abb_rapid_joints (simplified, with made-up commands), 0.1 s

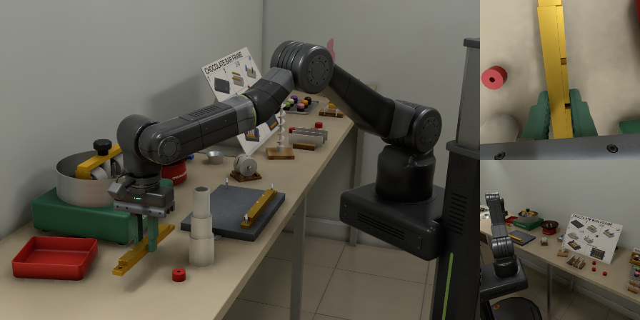R joints -91 70 29 0 81 -31, 111 740 52, -1 0 -100, 85 53 -1, 20. Torso joints 408. Base. Camera -942 1327 639, 75 -58 -32, -61 -79 1
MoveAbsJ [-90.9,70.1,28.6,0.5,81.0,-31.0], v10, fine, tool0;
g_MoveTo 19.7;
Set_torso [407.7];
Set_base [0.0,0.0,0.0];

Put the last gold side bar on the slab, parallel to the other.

MoveAbsJ [-89.3,65.8,31.0,0.4,82.9,-32.1], v300, fine, tool0;
g_MoveTo 0.0;
Set_base [-0.1,0.0,0.0];
